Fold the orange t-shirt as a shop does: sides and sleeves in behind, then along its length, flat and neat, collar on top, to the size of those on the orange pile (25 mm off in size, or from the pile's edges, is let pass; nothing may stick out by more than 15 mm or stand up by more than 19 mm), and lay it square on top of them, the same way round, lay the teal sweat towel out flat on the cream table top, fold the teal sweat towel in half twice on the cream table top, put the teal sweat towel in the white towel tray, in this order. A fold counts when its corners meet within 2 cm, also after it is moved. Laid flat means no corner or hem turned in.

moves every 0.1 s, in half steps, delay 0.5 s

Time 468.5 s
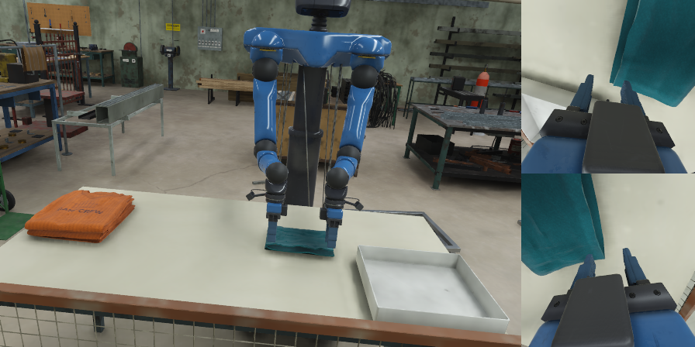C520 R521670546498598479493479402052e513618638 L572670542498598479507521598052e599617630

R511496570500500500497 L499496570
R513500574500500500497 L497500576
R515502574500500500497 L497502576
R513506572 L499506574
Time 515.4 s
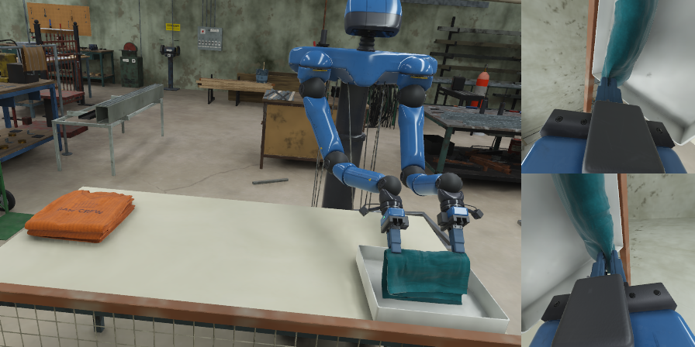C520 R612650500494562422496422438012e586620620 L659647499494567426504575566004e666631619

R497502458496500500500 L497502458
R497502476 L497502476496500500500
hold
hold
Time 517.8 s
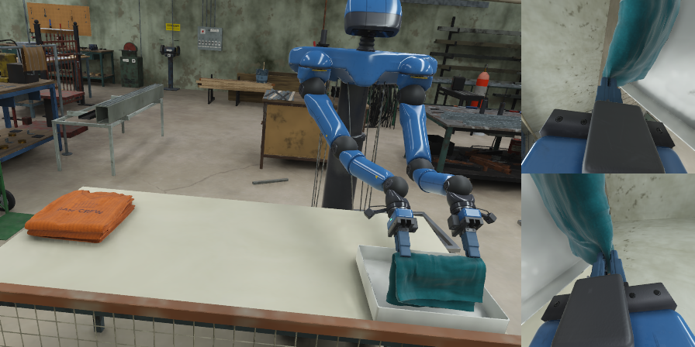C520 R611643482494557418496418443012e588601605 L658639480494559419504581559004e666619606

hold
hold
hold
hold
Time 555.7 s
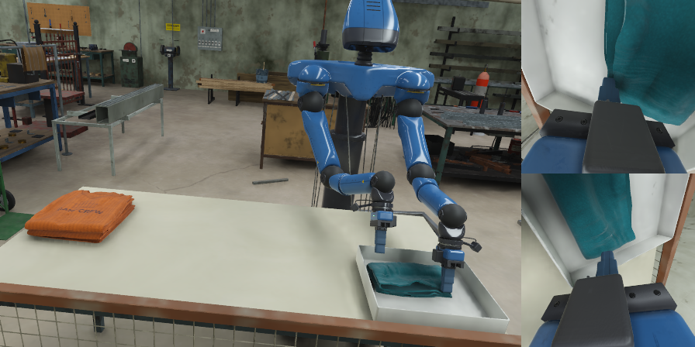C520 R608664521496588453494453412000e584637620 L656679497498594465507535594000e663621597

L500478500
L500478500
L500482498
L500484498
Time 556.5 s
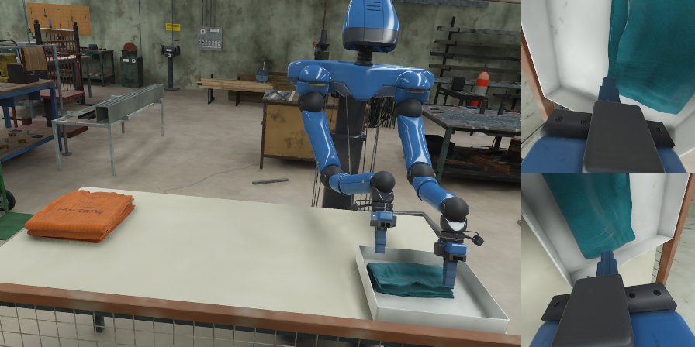C520 R608664521496588453494453412000e584637620 L656673496498594466507535594000e663621596

L500500500
L500500502
L500496514
L503492526
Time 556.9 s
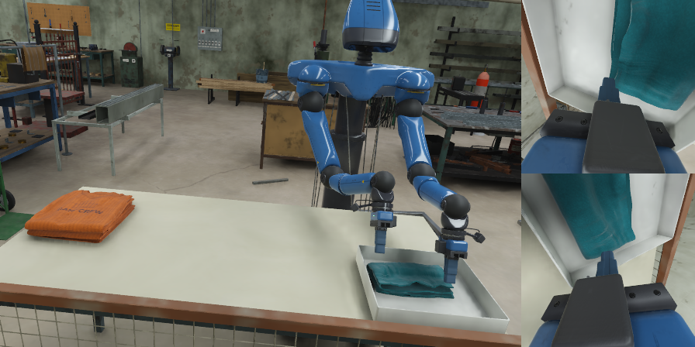C520 R608664521496588453494453412000e584637620 L656671496498594465507535594000e663621596

L505488536502500500500
L505486544
L505486550
L506486554502500500500
L506486556
L506486554502500500500
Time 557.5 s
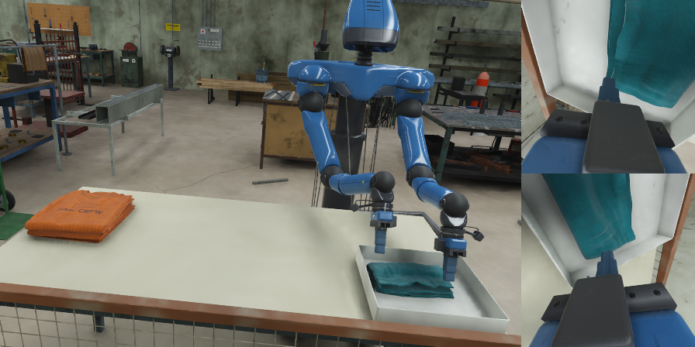C520 R608664521496588453494453412000e584637620 L656670499498594466507535594000e663624599

L505486550504500500500
L505486546
L505488540
L503492532502500500500
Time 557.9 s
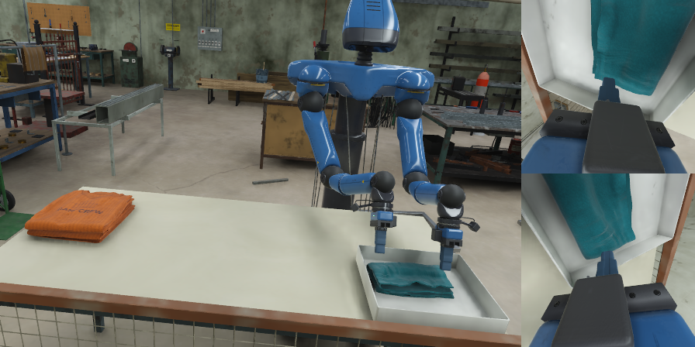C520 R608664521496588453494453412000e584637620 L657667511498594467507533594000e664636608

L501496518
L500498506
hold
hold
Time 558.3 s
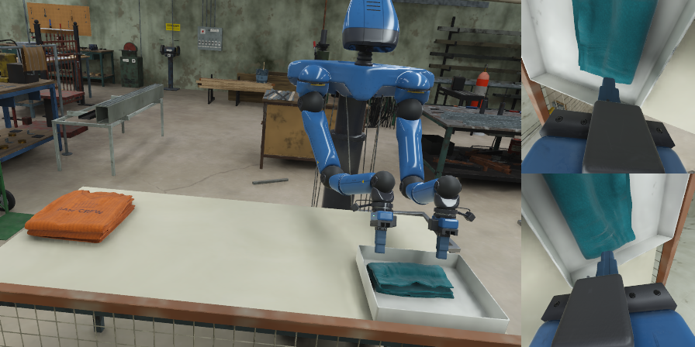C520 R608664521496588453494453412000e584637620 L658664521498595468507532594000e665640613

R500500502504500500500 L500500488502500500510
R498500502508500500500 L499500476502500500508
R498502502510502500500 L499500468
R498508502512502498500 L499502466502500500509
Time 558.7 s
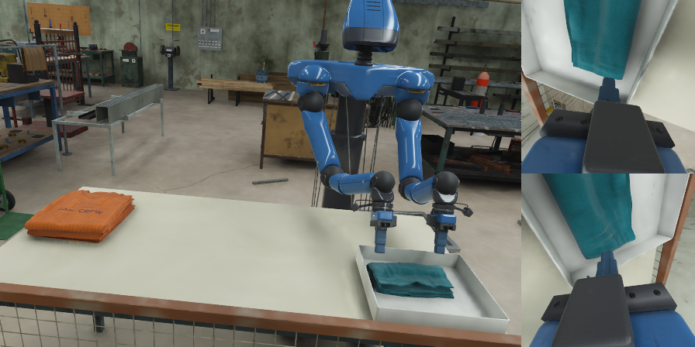C520 R608664521496588453494453412000e584637620 L659663525498595469507531595000e665642615

R498508502514500498500 L497502462504500500500
R496510504516500500500 L497504460504500500510
R496514504516500500500 L497506460
R496516504518500499500 L499506460502500500504
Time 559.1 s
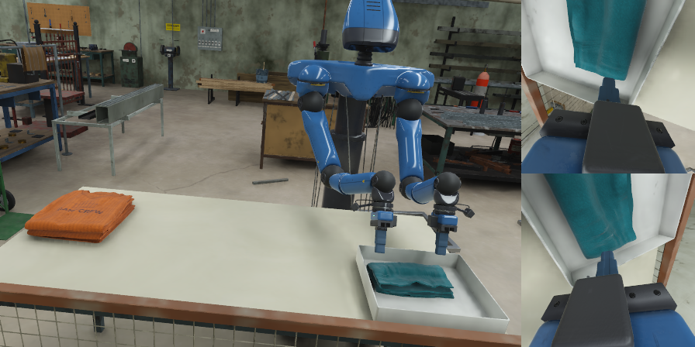C520 R608664522496589455494455411000e584636619 L659663523498595470507530595002e665640613

R498518504518500497500 L499506462502500500500
R498520504516500498500 L499508464502500500504
R496522504516500500500 L497512466504500500500
R496524504514500500500 L497512470
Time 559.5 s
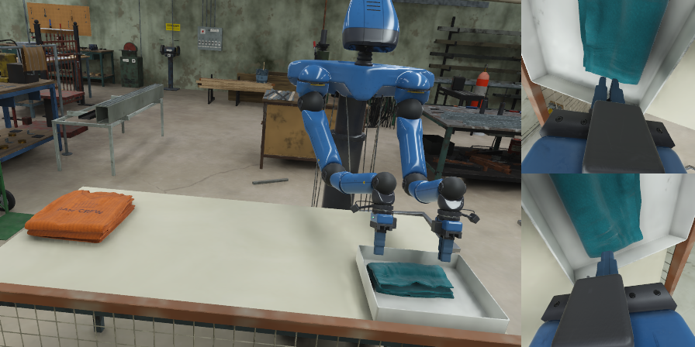C520 R608666522497594465493465407000e584632616 L658664514498596472507528596016e665634606

R498528502510500500500 L497520472502500500500
R498532502506500500500 L497526474
R500528500 L499520482502500500500
R500524500 L500512490
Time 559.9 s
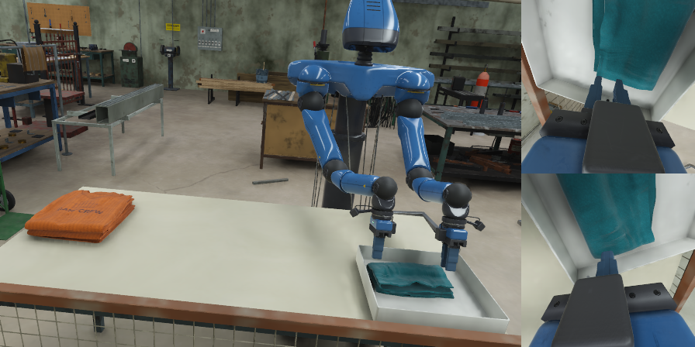C520 R607670523498597477493477403000e584627611 L658666506498597474507526596024e664625599

L500504496
hold
R500502502
hold
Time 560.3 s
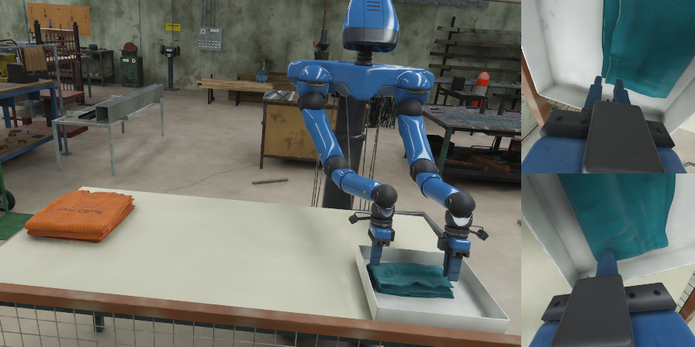C520 R606677523498599486493486401000e584622608 L658671499498597477507523597024e664613592

L500502500
L500504500
L500508500
L500510500
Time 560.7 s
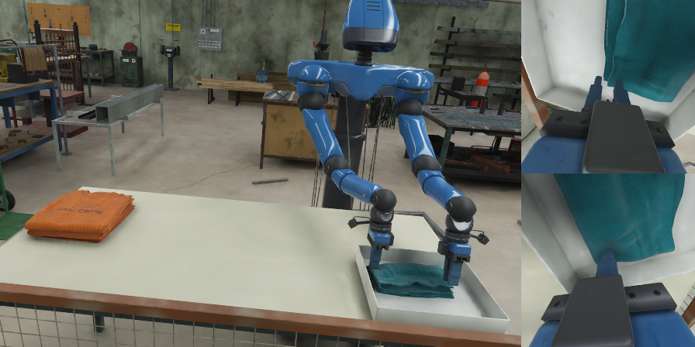C520 R606679523498599486493485401000e584623608 L658672498498597477507523597024e664612591

L500512500
L500514500
L500514500
L500512500
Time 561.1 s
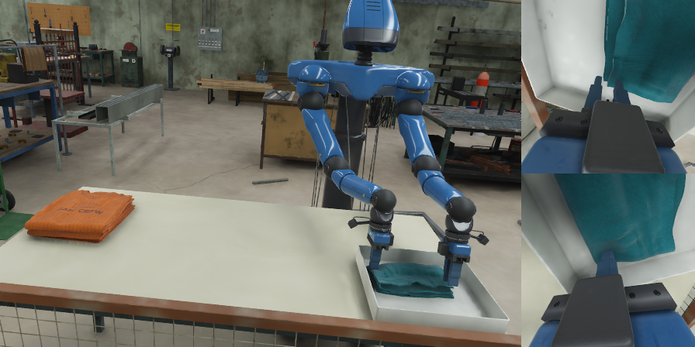C520 R606679523498599485493485401000e584623608 L658673498498597477507523597024e664611591

L500510500
hold
hold
hold
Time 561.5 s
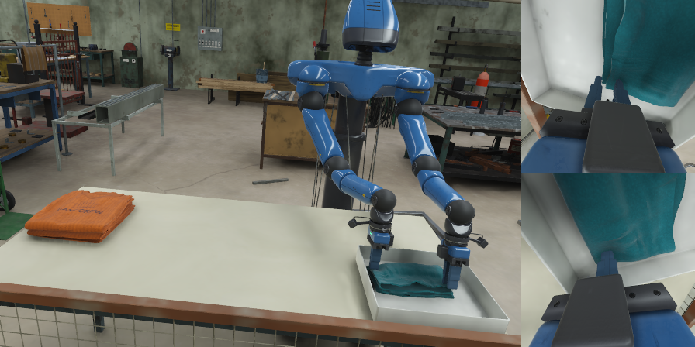C520 R606679523498599485493485401000e584623608 L658676498498597477507523597024e664611591

L500502508500500500497
L500504514
L500504512500500500497
hold
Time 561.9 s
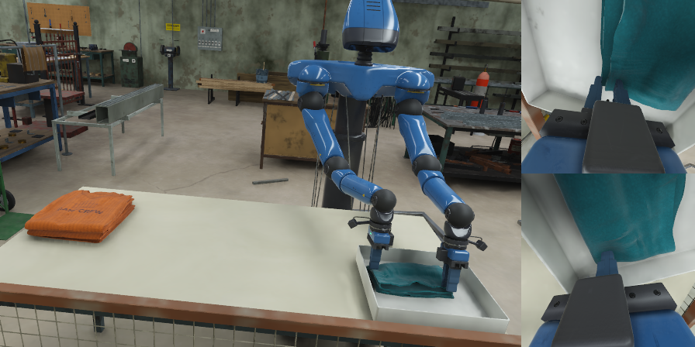C520 R606679523498599485493485401000e584623608 L658678498498597477507523597024e664610590

L500500502500500500497
L500500500
L500500500500500500497
L500500500
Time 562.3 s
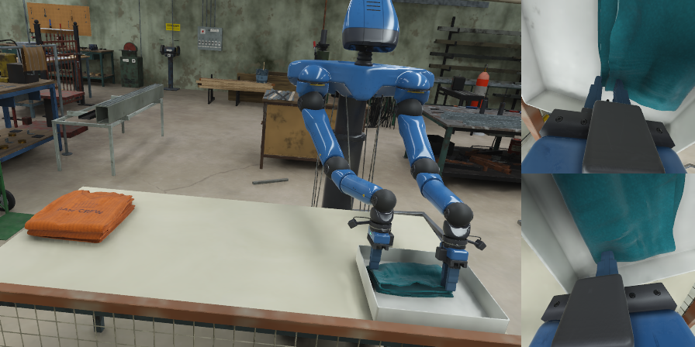C520 R606679523498599485493485401000e584623608 L658678500498597477507523597021e664615593

L500500500500500500497
hold
L500500500500500500497
hold
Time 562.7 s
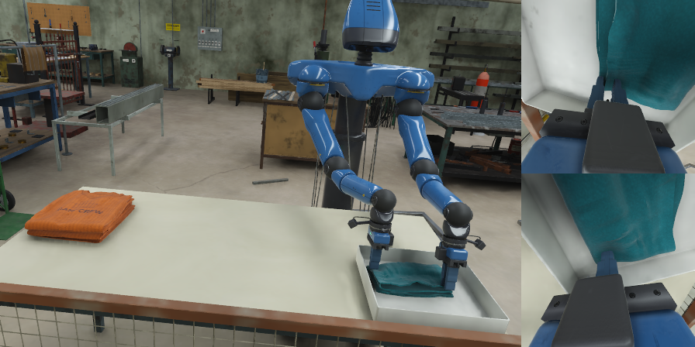C520 R606680523498599485493485401000e584623608 L658678500498597477507523597015e664616593

L500500500500500500497
hold
hold
hold
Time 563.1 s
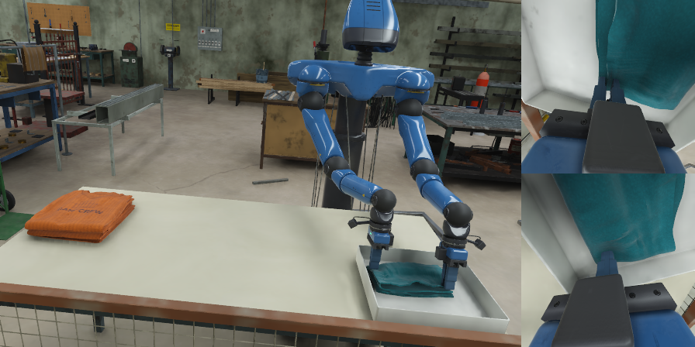C520 R606679523498599485493485401000e584623608 L658678500498597477507523597009e664616593

L500498500500500500497
L500494500
L500492500
L500488498500500498506
L500486498
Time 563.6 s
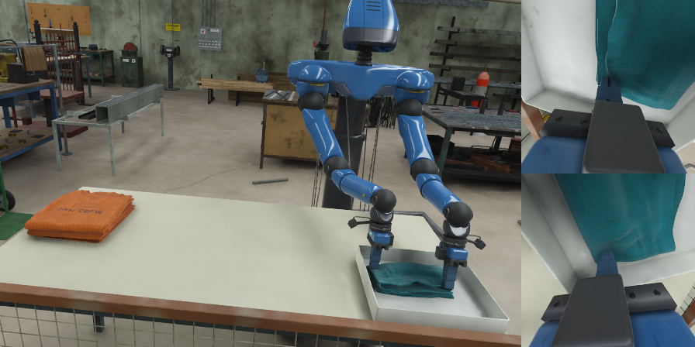C520 R606679523498599485493485401000e584623608 L658678500498597477507523597004e664616593

L498484498500500500500
L498484496
L498486494
L496492492
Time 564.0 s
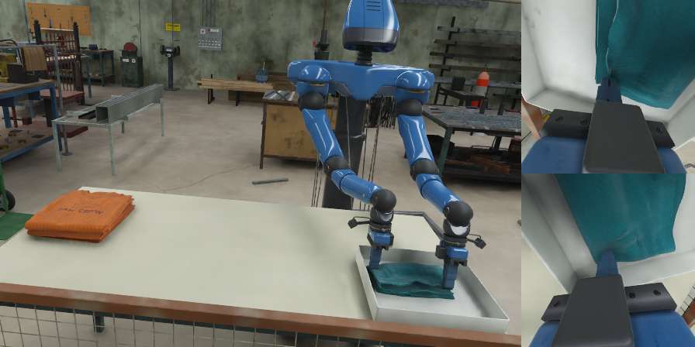C520 R606680523498599485493485401000e584623608 L658677500498597477507523597003e664616593

L496498490
L496498490
L498500492
hold
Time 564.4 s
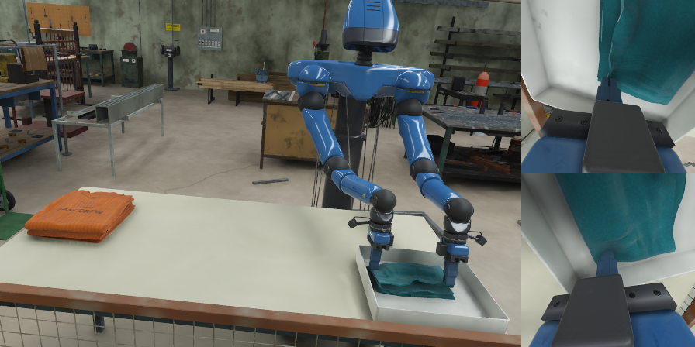C520 R606679523498599486493485401000e584623608 L657674499499597477507523597003e664614592

hold
L500498500
hold
hold
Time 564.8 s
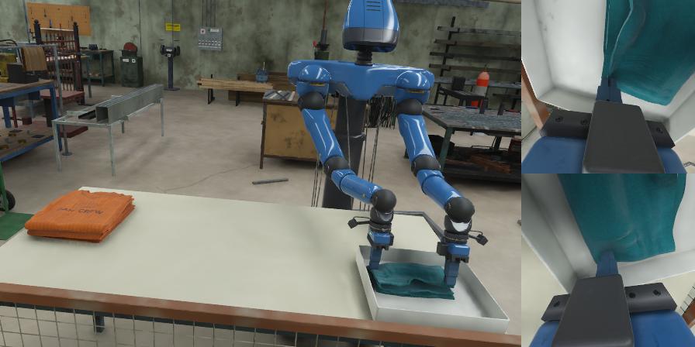C520 R606680523498599486493485401000e584623608 L656673497499597477507523597003e663609590

hold
L500500498
L498500494498500500500
L498498490496500500500
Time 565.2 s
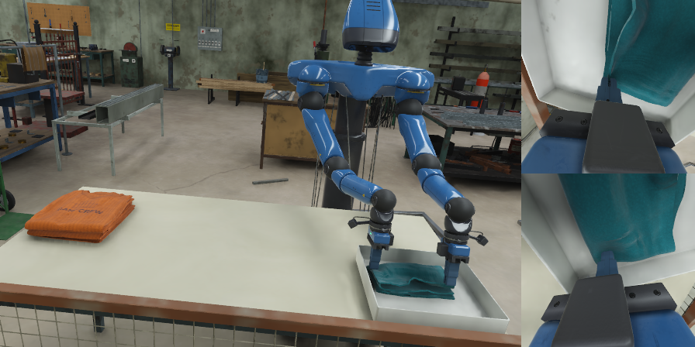C520 R606679523498599486493485401000e584623608 L657673497499597477507523597003e663609590

L498500490496500500500
L500500492
L500500492498500500500
hold
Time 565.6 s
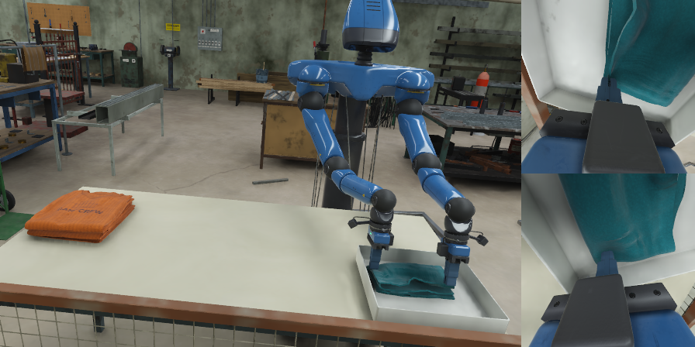C520 R606679523498599486493485401000e584623608 L656673496499597476507524597003e663608589

hold
hold
L500504500498500500500
L500508500496500500500
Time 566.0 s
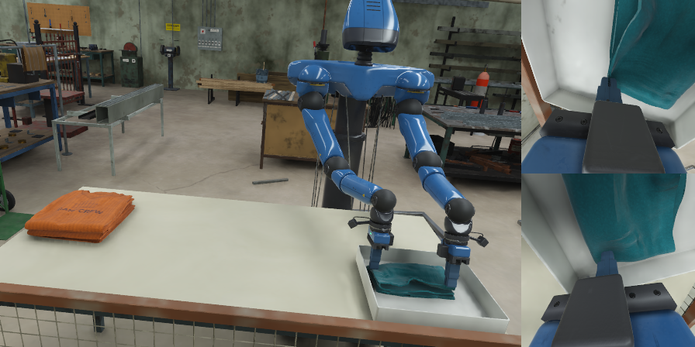C520 R606679523498599485493485401000e584623608 L656673494498597475507525596003e663606589

L500510498494500500500
L500510498494500500500
L500512498494500500500
L500514498494500502500
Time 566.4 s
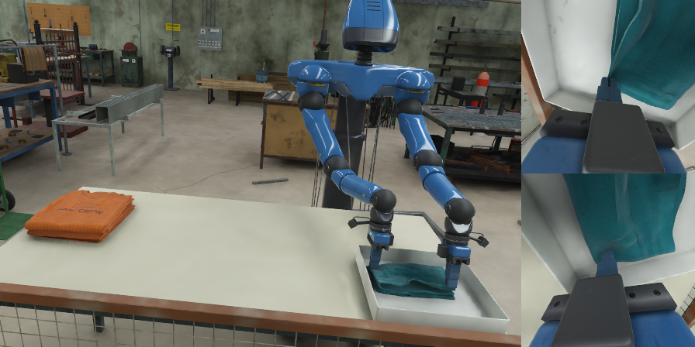C520 R606679523498599485493485401000e584623608 L656673494498596474507526596003e663606589

L500510498
L500508500496500500500
hold
hold
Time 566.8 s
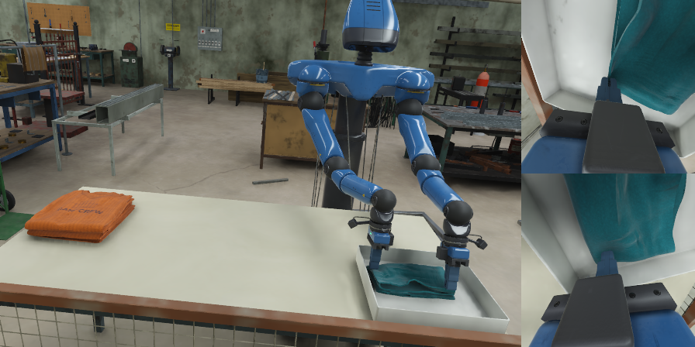C520 R606679523498599486493485401000e584623608 L656676494498595470507530595003e663611591

L500500498
hold
hold
R500486498498500500500
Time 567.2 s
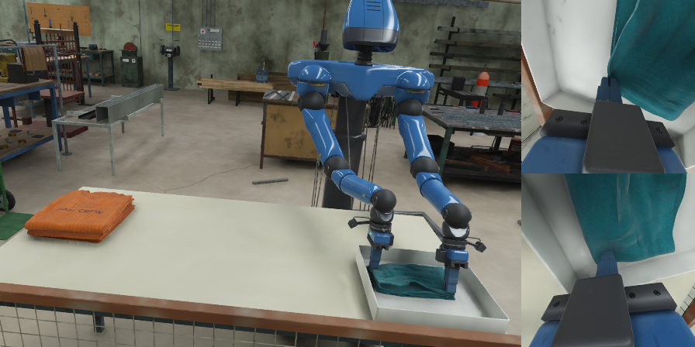C520 R606680523498599486493485401000e584623608 L656678494498594467507533594003e663614592

R502472496494500500500
R504466494488500500500
R504464492484500500500
R502466490482500501500
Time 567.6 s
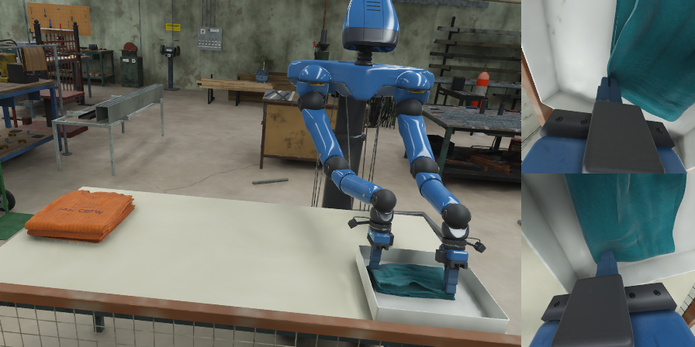C520 R606679523498599485493485401000e584623608 L656678493498594467507533594003e663614592

R502470488482500501500
R504478488486500502500
R504484490488500502500
R502492494
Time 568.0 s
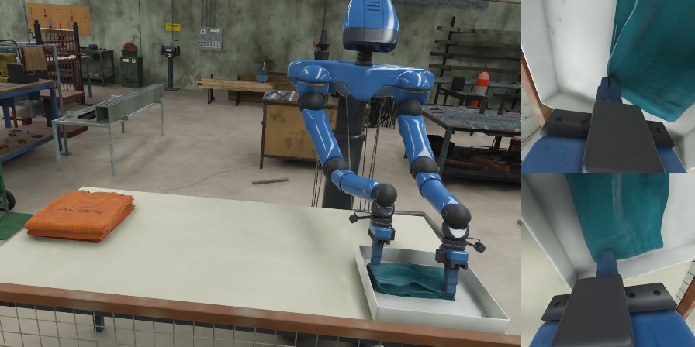C520 R607673522498597478493477403000e584626611 L656678493498594467507533594003e663614592

R500498498
hold
hold
hold
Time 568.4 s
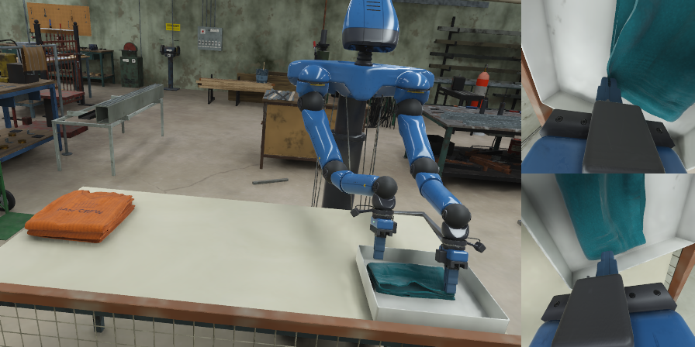C520 R608668520497594467493466406000e584629613 L656678493498594467507533594003e663614592

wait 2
L500498498498500500510
L500496496496500500513
L500496494496500500500
L498496492496500500519
L498496494494500500500
L500496496
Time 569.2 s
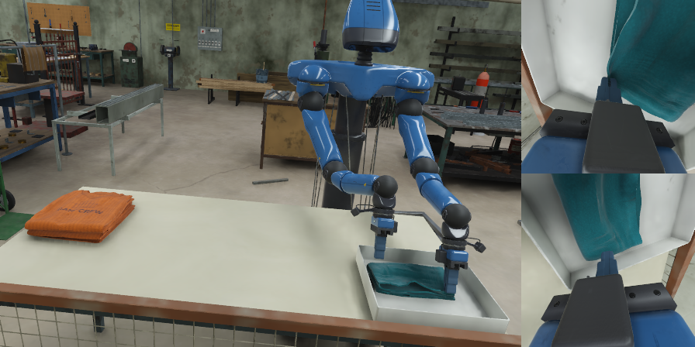C520 R608667519497594466493466406000e584629613 L656678493498594467507533594003e663614592

L500498498498500500500
hold
L500500500
hold
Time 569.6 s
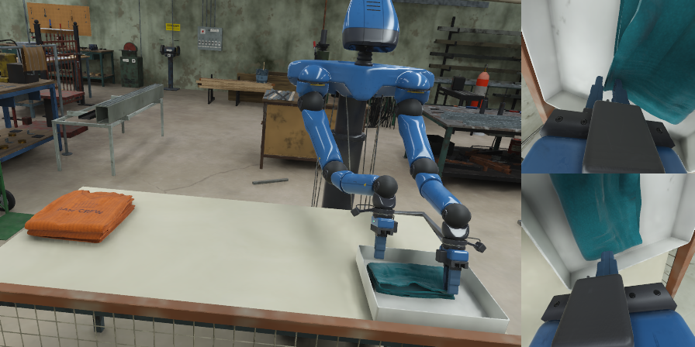C520 R608667519497594466493466406000e584629613 L656677492498593465507536593022e663614592

hold
hold
L500494502
L500488502
L500484502
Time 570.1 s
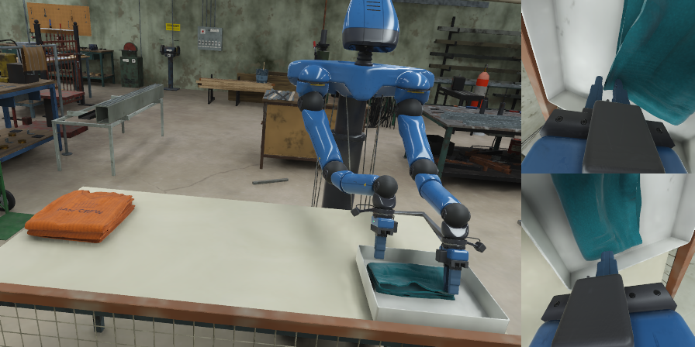C520 R608667519497594466493466406000e584629613 L656677491498593462507538592022e663615593

L500482500498500500500
L500480498496500500500
L500480498496500500500
L502482498496500500500
L502486498
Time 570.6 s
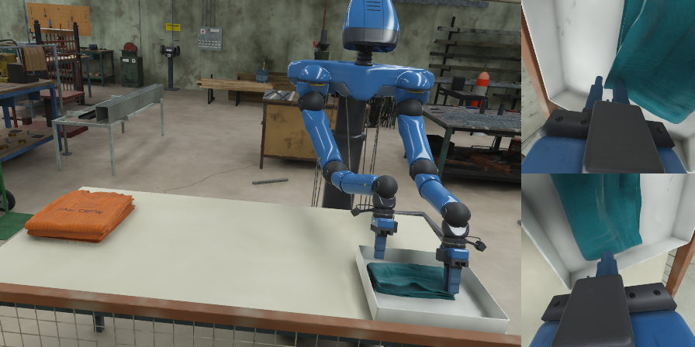C520 R608667519497594466493466406000e584629613 L656675491498593462507538592022e663616593

hold
hold
hold
L500498500
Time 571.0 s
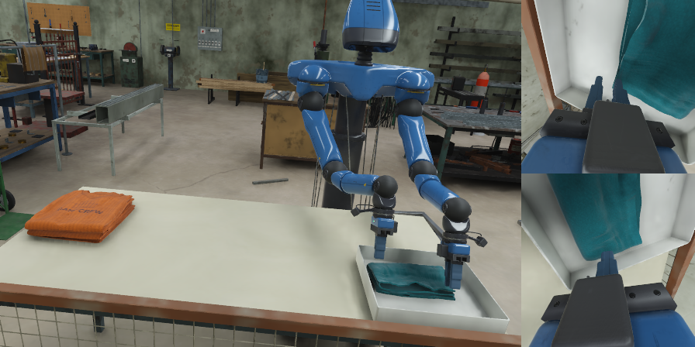C520 R608667519497594466493466406000e584629613 L656671491497592460507540591022e663618595

hold
hold
hold
hold
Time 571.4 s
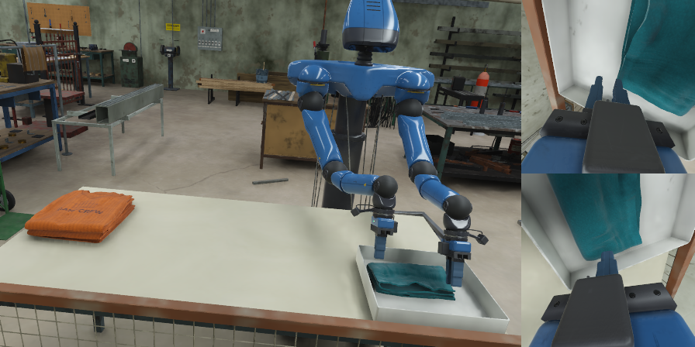C520 R608667519497594466493466406000e584629613 L656670491497591459507541591022e663618594

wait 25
R500488512496500500510 L500488512498500500507
R499476522494500500523 L503474524498500500515
R497470530492500500500 L505466536498500500500
R495468534490500500539 L505462542496500500526
R493470538490500500500 L505466548
R491472538490500500536 L508468552496500502520
R489476540492500502500 L510472556494500502500
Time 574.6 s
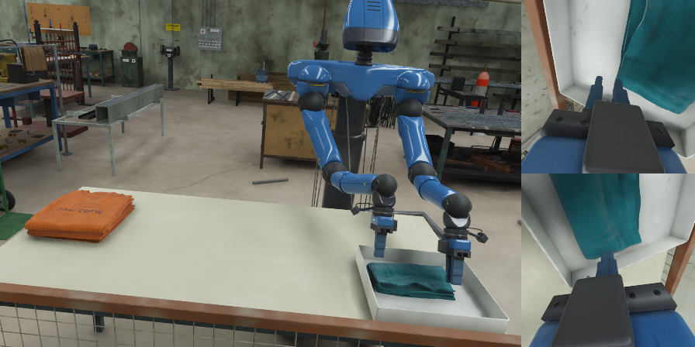C520 R608665522497593464493464407000e584632616 L656667493497591459507541591022e664622597

R485480542492500502514 L510478560494500500505
R479482545490500500500 L512480564492500500500
R471482547490500500507 L514480568492500500505
R463482547492500500500 L514482572492500500500
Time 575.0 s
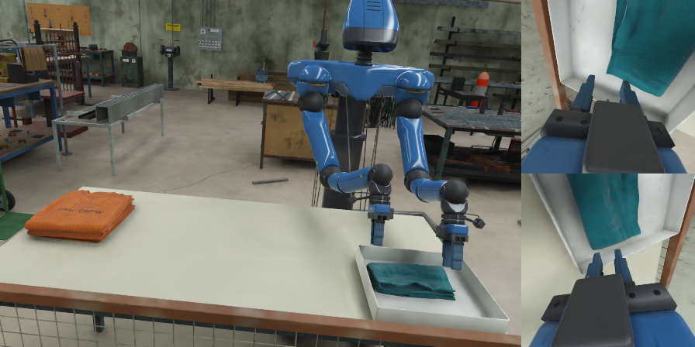C520 R606658530497590456494456410039e583639623 L658659503497590456507544589055e665632605

R459484543492500500506 L516484572492500500505
R453488541492500502500 L518486572492500500500
R449490542492500502506 L518488570492500500504
R449492540492500500500 L516492568492500500500
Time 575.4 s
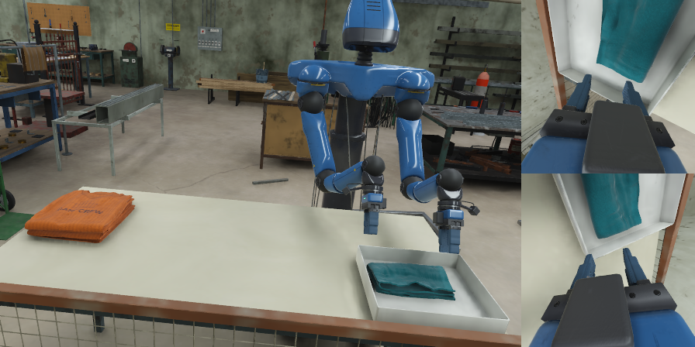C520 R602654539496586450494450414060e580647632 L660654517497587450506550586065e666643616

R449492536492500500505 L516494564492500500504
R451494531494500502500 L516494560494500500500
R453496527494502502503 L516496556494500502500
R457498523494500500500 L513498548494500502500
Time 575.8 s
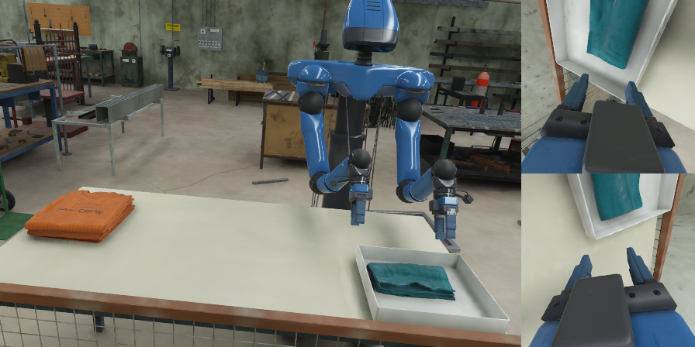C520 R591651549496583444495444417072e575653641 L664651533496583445506555583074e668652629

R465498521496500500500 L511498538496500500500
R478498513 L505498522
L500500508500500500503
hold
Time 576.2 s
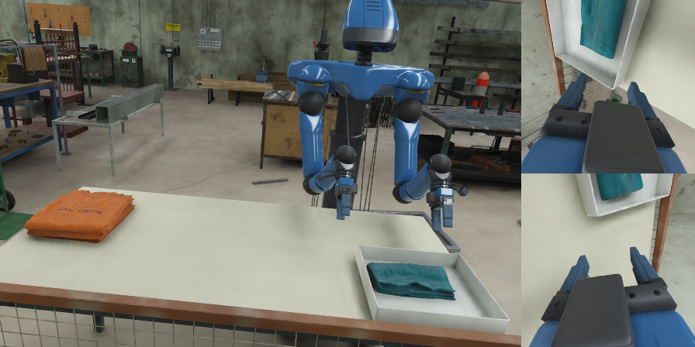C520 R581650556495580440495440420080e569657649 L667650547496580440506560580078e669657641

hold
hold
hold
E499499
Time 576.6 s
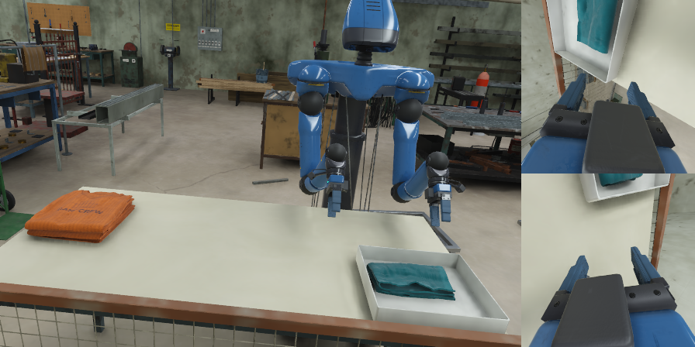C520 R575649559495579438495438422080e567658652 L669649552496578438506562578078e670659646

E485492
E458480
E424465
E393450
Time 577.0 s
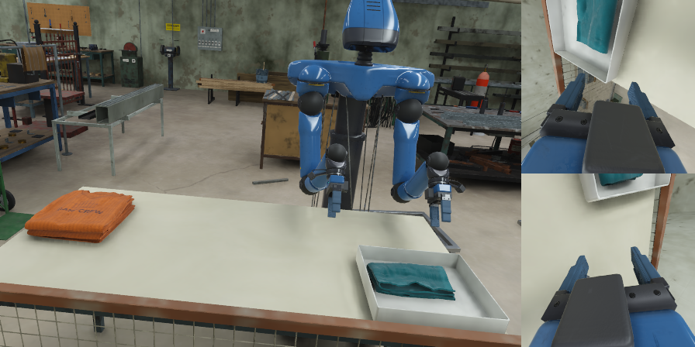C520 R576650559495579439495438421080e567658652 L669650552496579438506562578081e670659646

E370439
E357433
E357433
E370439
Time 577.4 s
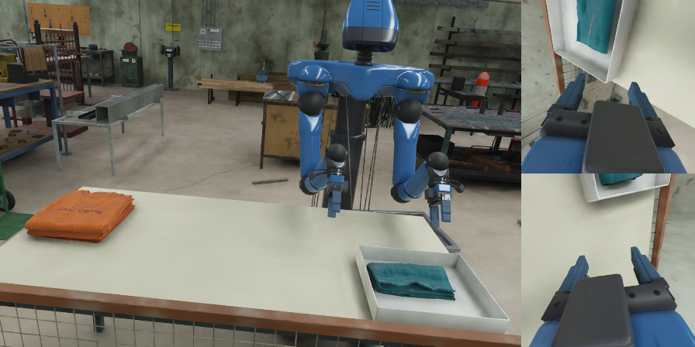C520 R576650559495579439495438421080e567658652 L669650552496579438506562578081e670659646

E393450
R500500500 E426466
hold
hold
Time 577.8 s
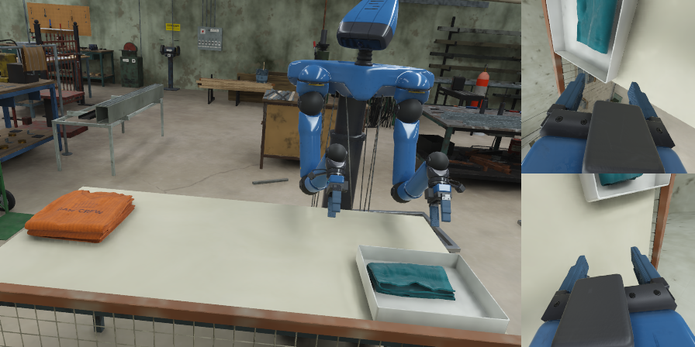C520 R576650559495579439495438421080e567658652 L669650552496579438506562578081e670659646

hold
hold
hold
hold
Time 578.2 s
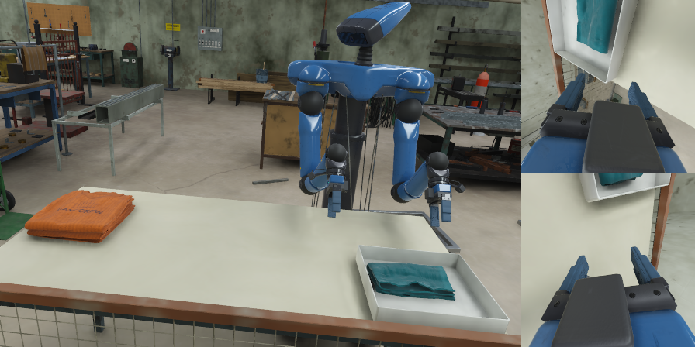C520 R576650559495579439495438421080e567658652 L669650552496579438506562578081e670659646

hold
hold
hold
hold
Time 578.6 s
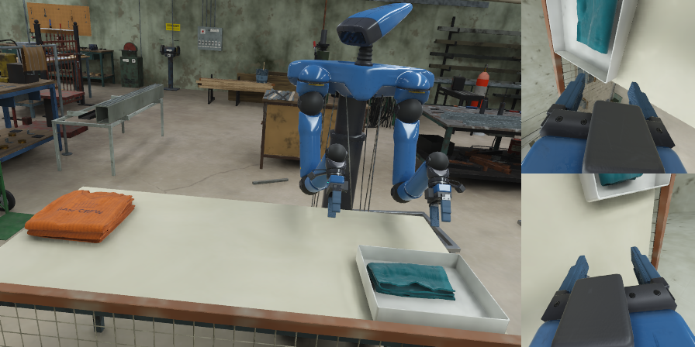C520 R576650559495579439495438421080e567658652 L669650552496579438506562578081e670659646

hold
hold
hold
hold
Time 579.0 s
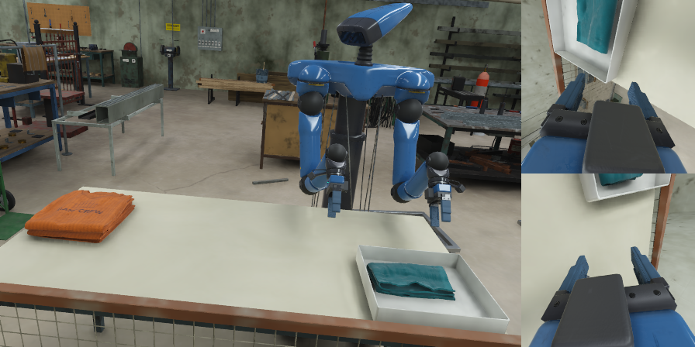C520 R576650559495579439495438421080e567658652 L669650552496579438506562578081e670659646

hold
hold
hold
hold
